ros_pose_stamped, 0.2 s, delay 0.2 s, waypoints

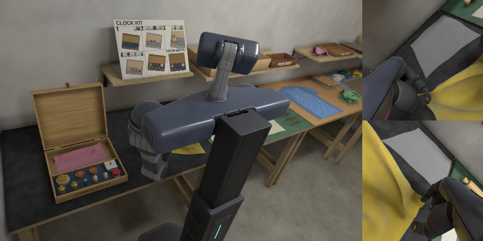R 388 -298 46, 1 1 -100, 99 12 1, 27, tips 15 17 124, 15 76 125, 6 43 75, -10 40 66, -22 39 60. L 407 -127 127, 2 0 -100, -99 12 -2, 0, tips 14 -32 124, 18 -46 124, 6 -45 63, -10 -43 56, -22 -42 51. Base. Camera -476 520 996, 64 -50 -59, -52 -84 15
right_pose: {position: {x: 0.3875, y: -0.2985, z: 0.0457}, orientation: {x: -0.662, y: -0.750, z: -0.008, w: 0.000}}
right_gripper: {position: 0.0273}
right_thumb: {thumb_x: 0.0149, thumb_y: 0.0174, thumb_z: 0.1245}
right_index: {index_x: 0.0153, index_y: 0.0760, index_z: 0.1252}
right_middle: {middle_x: 0.0062, middle_y: 0.0433, middle_z: 0.0746}
right_ring: {ring_x: -0.0099, ring_y: 0.0402, ring_z: 0.0663}
right_little: {little_x: -0.0217, little_y: 0.0389, little_z: 0.0599}
left_pose: {position: {x: 0.4069, y: -0.1271, z: 0.1271}, orientation: {x: -0.663, y: 0.749, z: -0.007, w: 0.006}}
left_gripper: {position: 0.0000}
left_thumb: {thumb_x: 0.0141, thumb_y: -0.0322, thumb_z: 0.1241}
left_index: {index_x: 0.0175, index_y: -0.0459, index_z: 0.1239}
left_middle: {middle_x: 0.0065, middle_y: -0.0448, middle_z: 0.0629}
left_ring: {ring_x: -0.0101, ring_y: -0.0432, ring_z: 0.0559}
left_little: {little_x: -0.0219, little_y: -0.0419, little_z: 0.0509}
base: {forward: 0.0000, left: 0.0000, turn_left: 0.000}

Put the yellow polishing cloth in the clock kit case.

right_pose: {position: {x: 0.3899, y: -0.2944, z: 0.0383}, orientation: {x: -0.677, y: -0.736, z: -0.010, w: -0.006}}
right_gripper: {position: 0.0270}
right_thumb: {thumb_x: 0.0150, thumb_y: 0.0174, thumb_z: 0.1245}
right_index: {index_x: 0.0153, index_y: 0.0762, index_z: 0.1254}
right_middle: {middle_x: 0.0057, middle_y: 0.0432, middle_z: 0.0739}
right_ring: {ring_x: -0.0096, ring_y: 0.0404, ring_z: 0.0660}
right_little: {little_x: -0.0209, little_y: 0.0390, little_z: 0.0596}
left_pose: {position: {x: 0.4069, y: -0.1274, z: 0.1268}, orientation: {x: -0.662, y: 0.750, z: -0.004, w: 0.004}}
left_thumb: {thumb_x: 0.0157, thumb_y: -0.0443, thumb_z: 0.1206}
left_index: {index_x: 0.0188, index_y: -0.0365, index_z: 0.1198}
left_middle: {middle_x: 0.0065, middle_y: -0.0447, middle_z: 0.0626}
left_ring: {ring_x: -0.0102, ring_y: -0.0434, ring_z: 0.0558}
left_little: {little_x: -0.0211, little_y: -0.0408, little_z: 0.0523}
base: {forward: 0.0003, left: 0.0000, turn_left: 0.000}
